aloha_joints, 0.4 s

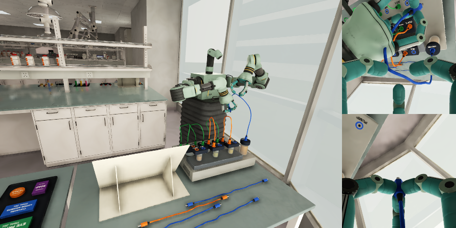R joints 87 57 -72 130 -99 83 146, 388 -131 306, 7 55 -83, 10 82 56, 8, tips 0 -12 132, 11 6 132, -10 5 131. L joints 96 -2 -57 83 -128 122 135, 443 -156 432, -2 -43 -90, 2 90 -43, 33, tips 0 24 133, 22 -13 132, -21 -12 133. Torso joints 416. Base. Camera 1080 -1126 658, -77 54 -33, 56 83 4
[1.673, -0.041, -0.990, 1.445, -2.231, 2.122, 2.351, 0.23, 0.000, 0.024, 0.133, 0.022, -0.013, 0.132, -0.021, -0.012, 0.133, 1.515, 1.002, -1.251, 2.269, -1.733, 1.440, 2.550, 0.06, 0.000, -0.012, 0.132, 0.011, 0.006, 0.132, -0.010, 0.005, 0.131, 0.416, 0.000, 0.000, 0.000]

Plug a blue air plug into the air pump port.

[1.677, -0.005, -0.984, 1.476, -2.217, 2.136, 2.342, 0.23, 0.000, 0.024, 0.132, 0.022, -0.012, 0.132, -0.021, -0.012, 0.133, 1.516, 1.001, -1.251, 2.268, -1.733, 1.442, 2.550, 0.00, 0.000, 0.003, 0.120, -0.010, -0.006, 0.113, 0.009, -0.004, 0.116, 0.416, 0.000, 0.000, 0.000]
